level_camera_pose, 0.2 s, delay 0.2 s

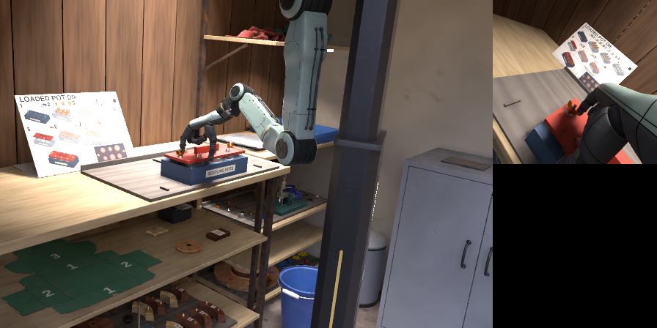R -140 408 1665, -9 100 3, -94 -10 33, 59, tips 20 5 149, 19 113 149, 8 52 90, -14 48 79. Base. Camera 528, 2 25 97, 100 -8 0
R465602666491600503406490533059t500500500i500500500m500500500r500500500 B500500500

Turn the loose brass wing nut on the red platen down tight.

R463602658491600503406491533056i499493501r500501499
